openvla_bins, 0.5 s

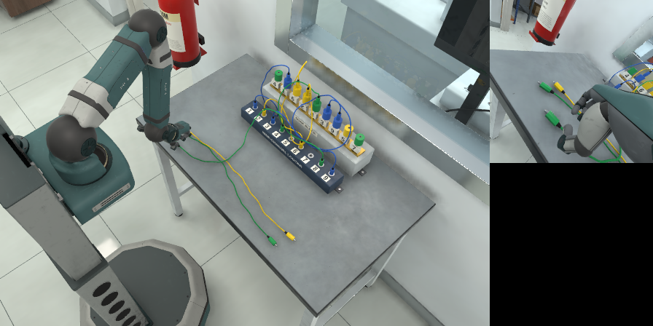R -236 -75 1629, -3 54 84, 57 -68 46, 13, tips 17 27 106, 17 67 107, 7 44 74. Base. Camera 2125, -1 -57 -82

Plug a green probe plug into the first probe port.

124 128 128 141 130 152 35 128 128 128 128 128 128 128 128 128 128 128 128
